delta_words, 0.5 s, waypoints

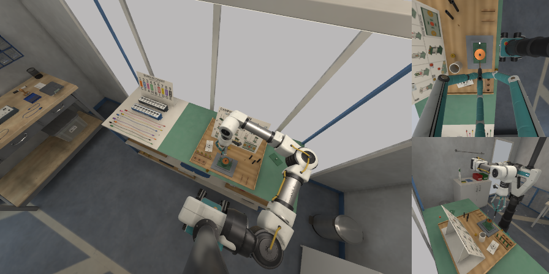R 110 864 364, -1 100 -1, -82 -1 -57, 8, tips 0 -12 199, 9 5 199, -8 4 199. Base. Camera 1137, 0 88 48, 100 0 0

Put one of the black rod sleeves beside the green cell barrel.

R right 1 down 8 tipaway 0 close 8t500506498i495495497m506495498 B500500500
